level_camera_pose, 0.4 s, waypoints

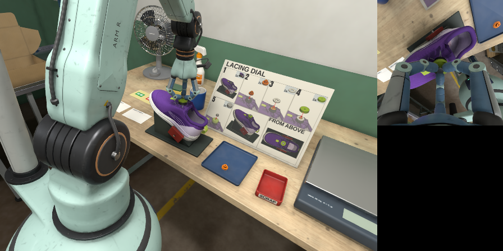R 1 386 695, 0 100 0, -9 0 -100, 11, tips 0 -13 133, 12 7 133, -12 7 133. Base. Camera 572, 3 59 81, 100 -6 0
R500596424500600500491500400011t500500500i500500500m500500500 B500500500

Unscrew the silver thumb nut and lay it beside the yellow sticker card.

R500597424500600500565500424000t500508494i489493490m511494490
